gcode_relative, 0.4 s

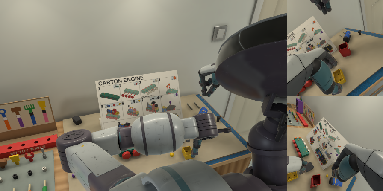R 657 -238 255, -4 4 -100, 86 50 -1, 0, tips 19 46 152, 27 61 154, 9 55 86. L 535 -114 67, -1 0 -100, -99 11 1, 68, tips 21 -14 153, 33 -102 155, 9 -102 154. Base. Camera -66 326 822, 78 -28 -56, -33 -94 2

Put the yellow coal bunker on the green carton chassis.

T2 G91 G1 X-0.2 Y-0.6 Z-4.9 A0.0 B0.0 C0.0 S68.5
